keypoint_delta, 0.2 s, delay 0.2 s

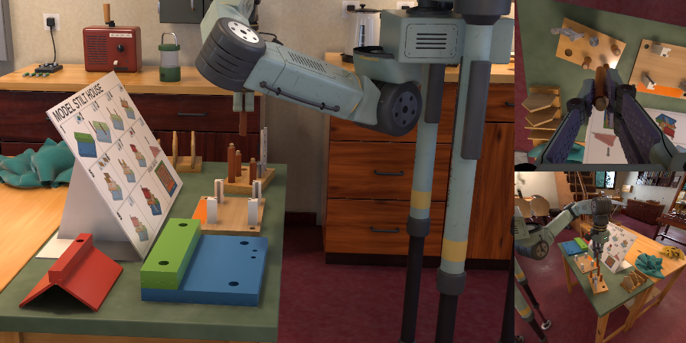R -28 309 1494, -1 100 1, 10 1 -99, 13. Base. Camera 510, 0 30 95, 100 -1 0

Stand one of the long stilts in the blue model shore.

R498488399500499492505499506 B500500500
